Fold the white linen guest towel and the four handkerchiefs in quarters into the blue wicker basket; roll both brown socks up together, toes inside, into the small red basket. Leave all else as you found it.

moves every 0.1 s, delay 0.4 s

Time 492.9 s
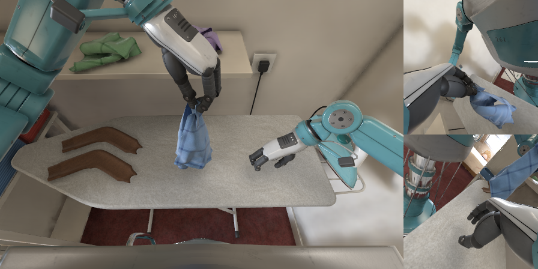C555 R553620307500600500400500493044t515517624i521576625m504576625e623574258 L500554306499600499407500536000t517450624i521436625m504445625e425550303 E500554

hold
hold
hold
hold
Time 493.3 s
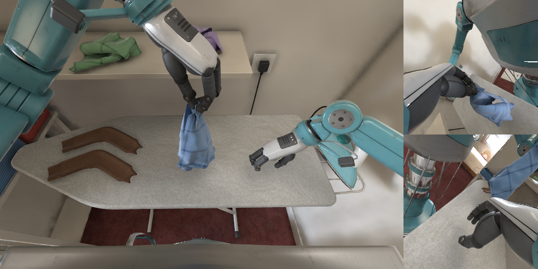C555 R553620307500600500400500493044t515517624i521576625m504576625e623574258 L500554306499600499407500536000t517450624i521436625m504445625e425550303 E500554

hold
hold
hold
hold
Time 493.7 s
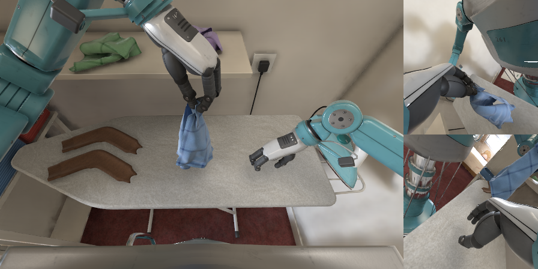C555 R553620307500600500400500493044t515517624i521576625m504576625e623574258 L500554306499600499407500536000t517450624i521436625m504445625e425550303 E500554

hold
hold
hold
hold
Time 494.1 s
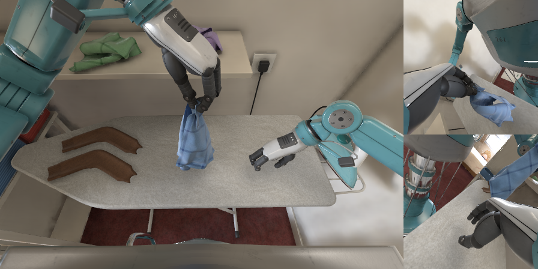C555 R553620307500600500400500493044t515517624i521576625m504576625e623574258 L500554306499600499407500536000t517450624i521436625m504445625e425550303 E500554

hold
hold
hold
hold
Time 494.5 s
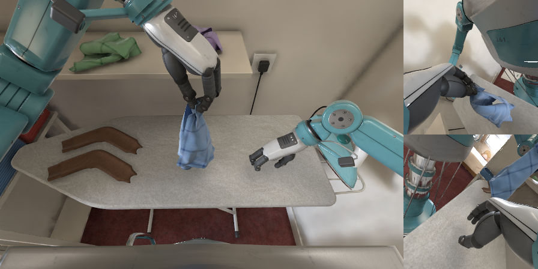C555 R553620307500600500400500493044t515517624i521576625m504576625e623574258 L500554306499600499407500536000t517450624i521436625m504445625e425550303 E500554

hold
hold
hold
hold
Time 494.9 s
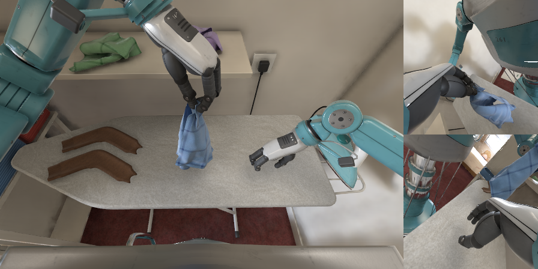C555 R553620307500600500400500493044t515517624i521576625m504576625e623574258 L500554306499600499407500536000t517450624i521436625m504445625e425550303 E500554

hold
hold
hold
hold
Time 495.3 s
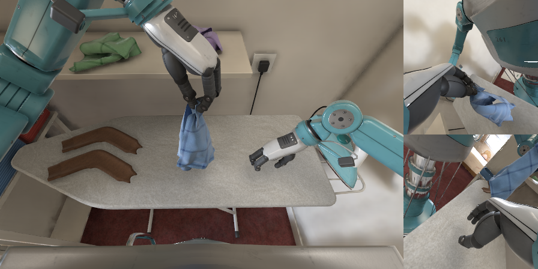C555 R553620307500600500400500493044t515517624i521576625m504576625e623574258 L500554306499600499407500536000t517450624i521436625m504445625e425550303 E500554

hold
Rt500501500 L500500500500499500500
Rt500505500i500496500m500495500 L500500501500498500500
R499499499501500500500 L501500502501496500500
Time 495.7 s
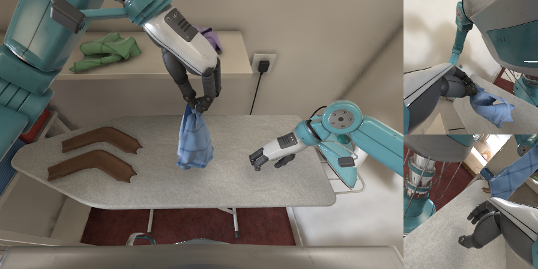C555 R553620307500600500400500493044t515517624i521576625m504576625e623574258 L500554306499600499407500536000t517450624i521436625m504445625e425550303 E500554

R498497498502500500500t500505500i500496500m500495500 L501500503501493500500
R497496498502500500500t500503500i500496500 L501500503500490500500
R496496498503500500500t500506499m500498500 L502500504500488500500
R496496497503500500500t500501500i500499500m500499500 L502501506500487500500
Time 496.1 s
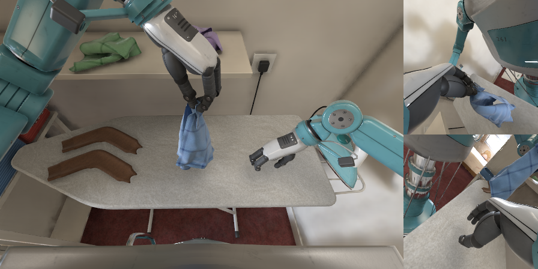C555 R553620307500600500400500493040t515519624i521575625m504574625e623574258 L500554307499600499406500534000t517450624i521436625m504445625e425550303 E500554

R495496497503500500500t500504500i500498500m500498500 L502501506500487499500
R495496497503500500500t500499500i500500501m501500500 L502500505500487499500
R495496497503500500500t500499500 L501500505500487500500
R495496498503500500500m500501500 L502501506501486500500
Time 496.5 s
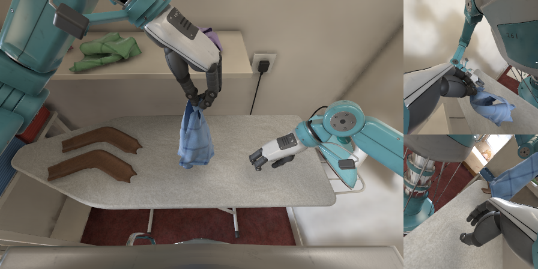C555 R552618306500600504400500493030t515525624i521570625m504570625e624574257 L501555308499600500402499519000t517450624i521436625m504445625e424549303 E500554

R494495498503500500500 L502501506501486500500
R494495497503500500500 L502501505500487500500
R494496498503500500500 L502500505500487500500
R494496498503499500500 L502500506501486500500
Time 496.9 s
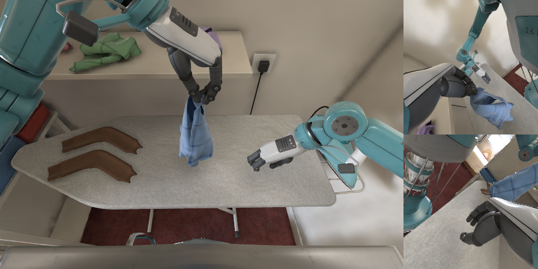C555 R550617305500600509400501493030t515525624i521570626m505570625e624574257 L502555311500600500400500499000t517450624i521436625m504445625e422549302 E500554

R493495498504499500500 L502501506501486499500
R493495497503500500500 L501501505500487499500
R493496497503500500500 L501501505500487500500
R493496498503500500500 L502501505500487500500
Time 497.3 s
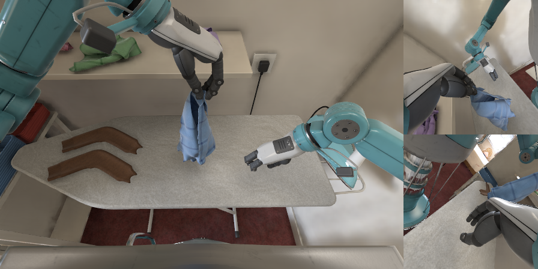C555 R547615304500599513400501493031t515524624i521570626m504570625e624574256 L502555313500600500402500478000t517450624i521436625m504445625e421548302 E500554

R493496498503500500500 L502501505500487500500
R492495498504500500500 L502501506500486500500
R492495498504500500500 L501501506500486500500
R492495498504500500500 L501501505501487500500
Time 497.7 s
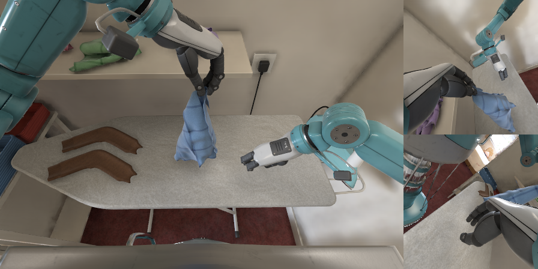C555 R544613303500598519400502492031t515524624i521570626m504570625e624574257 L503556316500600500409500459000t517450624i521435625m504446625e421547302 E500554

R492495498504500500500 L502501505501487500500
R491495497504500500500 L502501506500487500500
R491495498504500500500 L502501506500486500500
R490495498504500500500 L501501506500486500500
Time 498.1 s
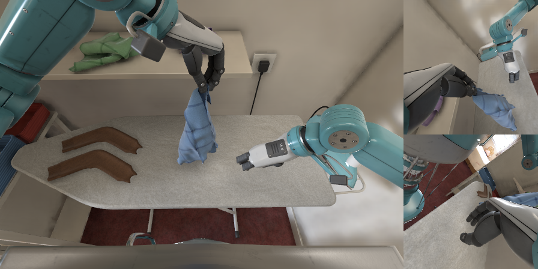C555 R541610303500597524400502493031t515524624i521570626m504570625e623575257 L504556318500600500419500441000t517449624i521435625m504446625e422546303 E500554

R490496498504500500500 L502501505500487500500
R489496498505500500500 L501502505500487500500
R490495498505500500500 L501502506500487500500
R489495498504500500500 L502501506500487500500e505488502
